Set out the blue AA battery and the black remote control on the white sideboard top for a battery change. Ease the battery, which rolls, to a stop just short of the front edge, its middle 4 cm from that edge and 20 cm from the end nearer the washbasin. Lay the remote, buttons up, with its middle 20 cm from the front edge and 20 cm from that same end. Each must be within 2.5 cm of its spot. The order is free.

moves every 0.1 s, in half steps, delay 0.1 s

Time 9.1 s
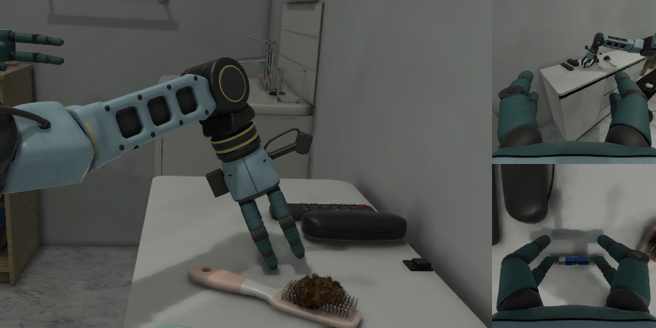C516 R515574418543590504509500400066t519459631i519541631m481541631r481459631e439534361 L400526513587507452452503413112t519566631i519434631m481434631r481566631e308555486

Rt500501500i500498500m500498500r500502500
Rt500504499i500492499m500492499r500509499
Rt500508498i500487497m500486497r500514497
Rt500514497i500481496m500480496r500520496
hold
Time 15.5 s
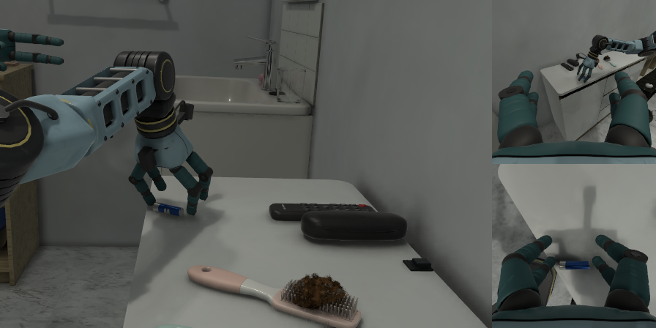C516 R476574458517591538591500459061t519461631i519539631m481538630r481462631e442534365 L400526513587507452452503413112t519566631i519434631m481434631r481566631e308555486

hold
R498494500
R502478498
R509460498500502500500
R523446499500508500500
R537442498500518500500
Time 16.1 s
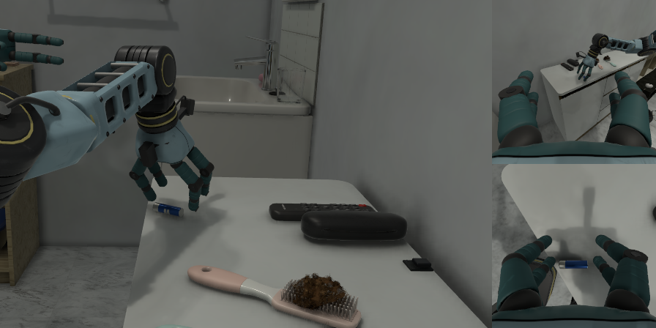C516 R477571458517591538591500459061t519461631i519539631m481539631r481462631e443533366 L400526513587507452452503413112t519566631i519434631m481434631r481566631e308555486

R549452498500528498500e517498526
R556466498500538498500
R560478499500544498500
R562488497500546498500
R562494497500546498500
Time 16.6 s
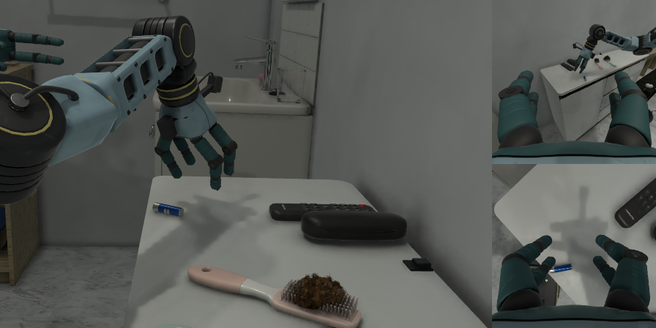C516 R488562458525591534580500440061t519461631i519539631m481539631r481462631e446532370 L400526513587507452452503413112t519566631i519434631m481434631r481566631e308555486

R562496497501546496500
R562498497501546496500
R562498499501546496500e507506544
R562498497501546496500
R562500499501546496500e515494544
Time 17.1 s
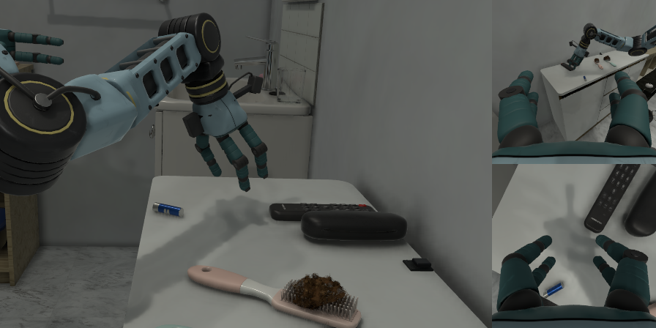C516 R502562457536590524555500416061t519461631i519539631m481539631r481462631e449533378 L400526513587507452452503412112t519566631i519434631m481434631r481566631e308555486

R562502499501546496500e522482540
R564504497501546496500e526474538
R564508497501546496500e524472540
R560514497501542496500e522472540
R547524498500528498500e518476529
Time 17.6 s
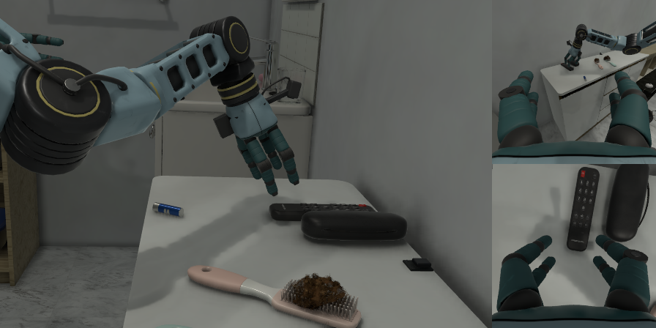C516 R517563456543590510523500403061t519461631i519539631m481539631r481462631e453529388 L400526513587507452452503412112t519566631i519434631m481434631r481566631e308555486

R533528497500514498500e513482515
R517522498e507490504
R507510497500502498500
hold
hold
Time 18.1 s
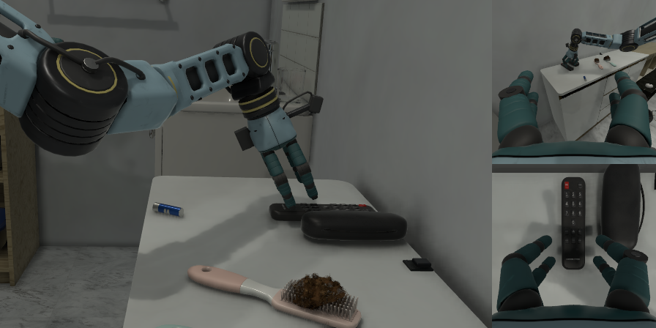C516 R524567456544589504510500401061t519461631i519539631m481539631r481462631e456526391 L400526513587507452452503413112t519566631i519434631m481434631r481566631e308555486

R498500502t500501500i500499500m500499500r500501501
R501512504t500503500i500496500m500496499r500505500e503494505
R505524505500502498500t500507500i500490499m500490499r500510500e505492505
R505532503t500501500i500499500m500499500r500499500
R502532502t500498500i500502500m500502500r500497500
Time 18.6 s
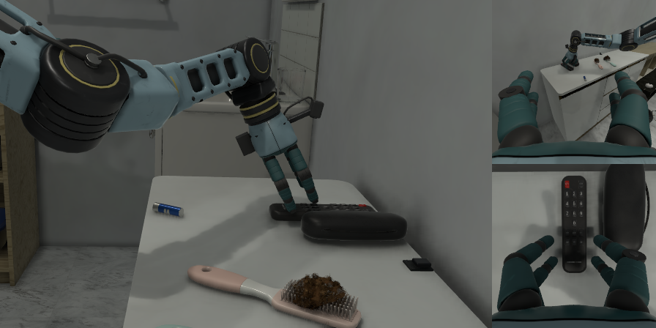C516 R525570457545589504509500400052t519465631i519534631m481534631r481467631e456525392 L400526513587507452452503413112t519566631i519434631m481434631r481566631e308555486

R498520502
hold
hold
R498500500
hold
hold
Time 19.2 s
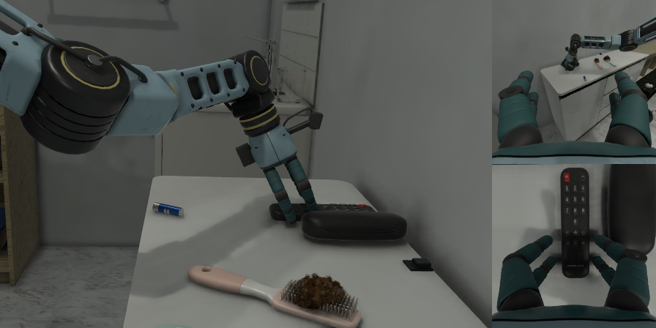C516 R525574457545589504509500400058t519462631i519537631m481537631r481463631e456525392 L400526513587507452452503413112t519566631i519434631m481434631r481566631e308555486

Rt500506500i500494500m500494500r500506500
Rt500512500i500488500m500488500r500512500
Rt500512500
Rt500505499i500491499m500491499r500509499
Rt500512496i500480494m500479494r500521494
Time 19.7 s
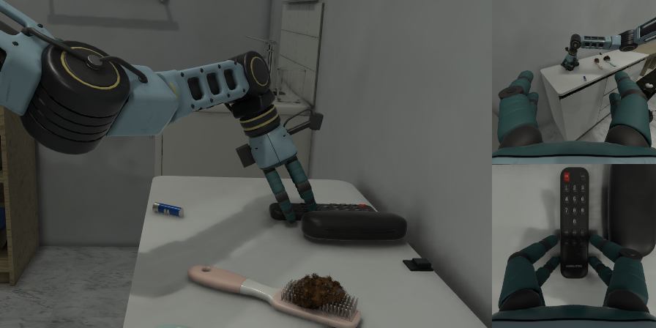C516 R525574457545589504509500400040t519472631i519529631m481530631r481470631e456525392 L400526513587507452452503413112t519566631i519434631m481434631r481566631e308555486

Rt500518493i500470487m500467487r500533487
Rt500516495i500475490m500468488r500531488
Rt500505499i500491497m500473491r500526491
Rt500487506i500521509m500496501r500504501
Ri500523509
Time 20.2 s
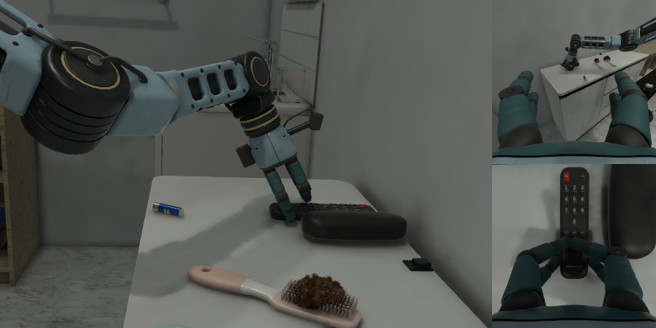C516 R525574457545589504509500400000t519489626i519502622m481528631r481472631e456525392 L400526513587507452452503413112t519566631i519434631m481434631r481566631e308555486

Rm500494500r500505500
Rr500507499
Rm500492499r500508499
Rm500491499r500509499
R496498499m500490498
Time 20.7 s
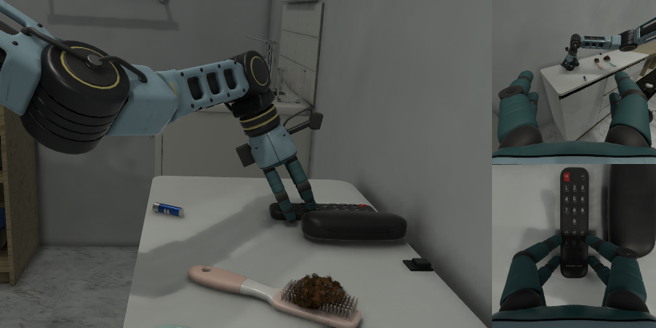C516 R525574457545589504509500400032t519476631i519524631m481529632r481471632e456525392 L400526513587507452452503413112t519566631i519434631m481434631r481566631e308555486

R488494499m500489498r500510498
R478490499r500511498
R461490500m500488498
R445492498m500487497r500512497
R435496498r500513497
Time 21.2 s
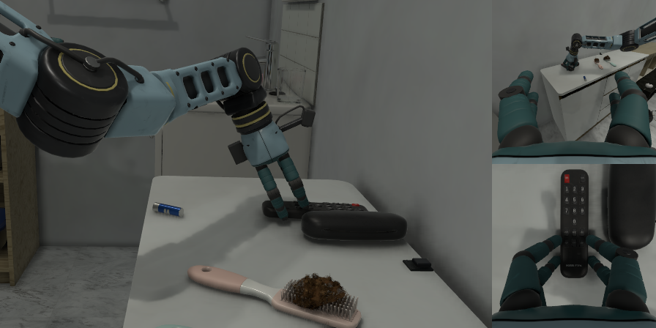C516 R521573457546589504509500400033t519476631i519525631m481529632r481471632e456526390 L400526513587507452452503413112t519566631i519434631m481434631r481566631e308555486

R429498499m500486497
R431500499m500485496r500514496
R434502500r500515496
R449504499m500484496
R461506500m500483495r500516495
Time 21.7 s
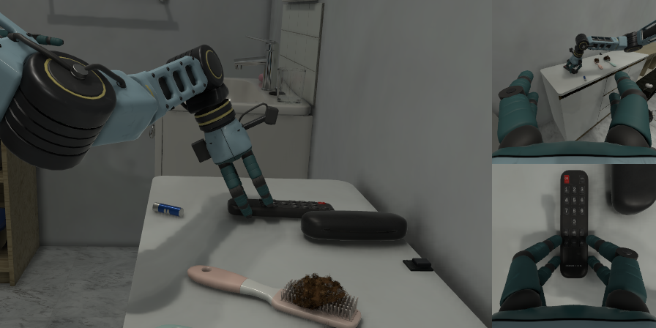C516 R507573457546589504509500400033t519476631i519525631m481528632r481471632e454527384 L400526513587507452452503413112t519566631i519434631m481434631r481566631e308555486

Rr500517495
R490502500502500500500m500482495r500518495
Rm500482495
Rr500519495
Rm500481494r500520494
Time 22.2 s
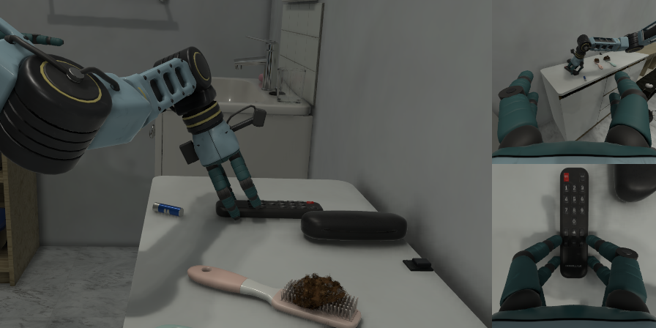C516 R503574457546589505509501400033t519476631i519525631m481528632r481471632e453528382 L400526513587507452452503413112t519566631i519434631m481434631r481566631e308555486

Rt500493500i500506500m500486495r500514495
Rt500482500i500518500m500499498r500501498
Rt500478499i500523500m500508499r500493499
Rt500483499m500511500r500489500
Rm500514500r500487500
Rt500497500m500513500r500487500
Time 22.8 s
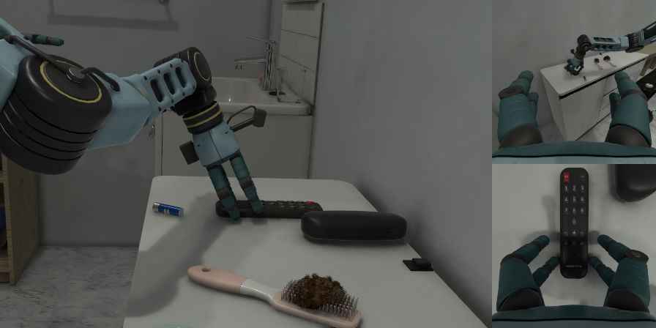C516 R503574457546589505509501400073t519455631i519544631m481533631r481466630e453528382 L400526513587507452452503413112t519566631i519434631m481434631r481566631e308555486

Rm500510500r500490500
hold
hold
Rm500502500
hold
hold
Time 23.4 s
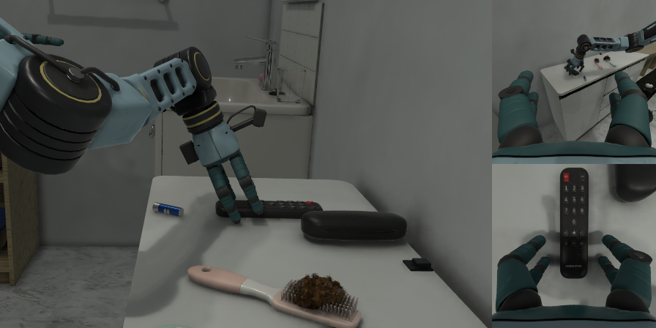C516 R503574457546589505509501400080t519452631i519548631m481548631r481453631e453528382 L400526513587507452452503413112t519566631i519434631m481434631r481566631e308555486

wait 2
R498494500
R498480500
R496460499
R493434496
R489412496
R478394487e521462490
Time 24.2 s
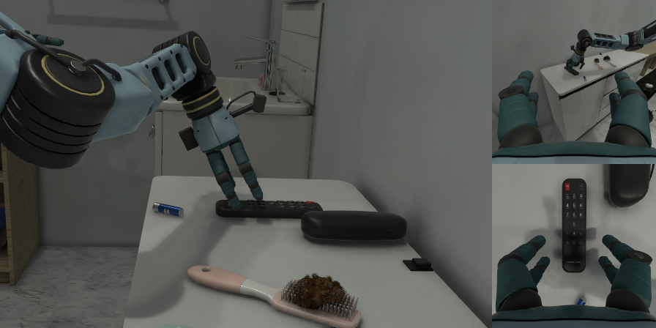C516 R503566457546589505509501400080t519452631i519548631m481548631r481453631e454526382 L400526513587507452452503413112t519566631i519434631m481434631r481566631e308555486

R465386480e523452487
R453392471e522444472
R448404468e518446471
R449426469498500502500e512458472
R458444475e509468479
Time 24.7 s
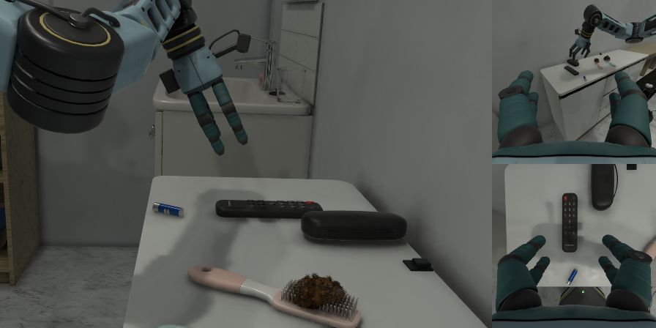C516 R495544452546588506509501400080t519452631i519548631m481548631r481453631e458516377 L400526513587507452452503413112t519566631i519434631m481434631r481566631e308555486

R473468484e506478489
hold
R495496497
hold
hold
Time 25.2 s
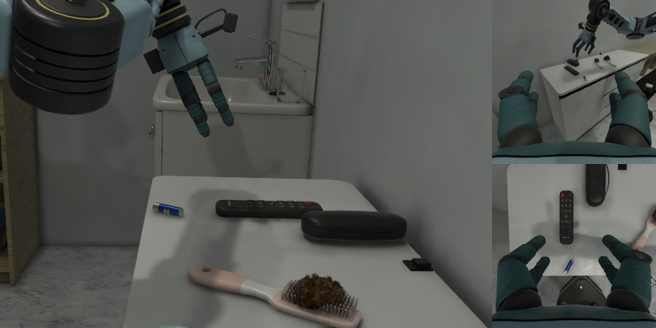C516 R491539449546589505509500400080t519452631i519548631m481548631r481453631e460512374 L400526513587507452452503413112t519566631i519434631m481434631r481566631e308556486

hold
hold
hold
hold
hold
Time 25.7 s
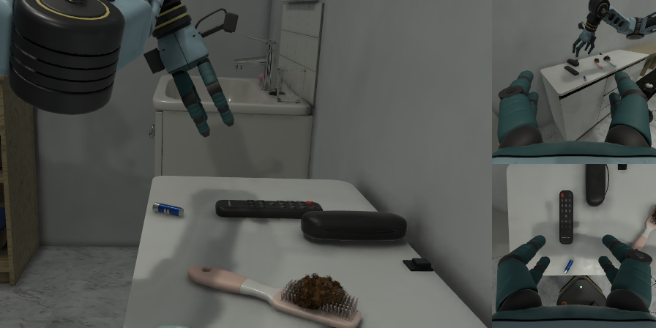C516 R491539449545589504509500400080t519452631i519548631m481548631r481453631e460512374 L400526513587507452452503413112t519566631i519434631m481434631r481566631e308555486

hold
hold
hold
hold
hold
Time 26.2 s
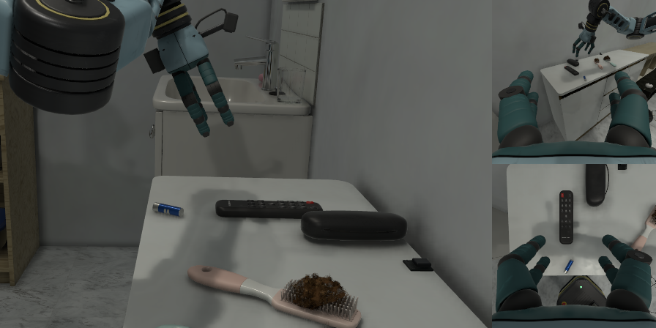C516 R491539449545589504509500400080t519452631i519548631m481548631r481453631e460512374 L400526513587507452452503413112t519566631i519434631m481434631r481566631e308555486

done
